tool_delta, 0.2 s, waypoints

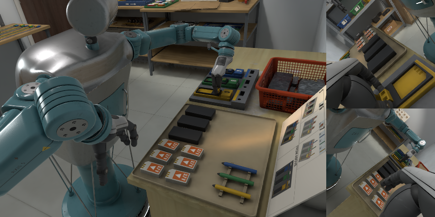R -132 365 389, -1 100 0, 33 0 95, 96, tips 15 -12 123, 21 106 124, 4 106 125. L 185 517 935, 0 100 0, 44 0 90, 9, tips 15 -31 124, 15 -65 125, 6 -44 63. Base. Camera 1317, -5 54 84, 100 9 0

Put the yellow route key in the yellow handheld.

R500500500500499501500t500500500i500500500 L500500501500500500499t500501500i500499500m500500500 B500499500
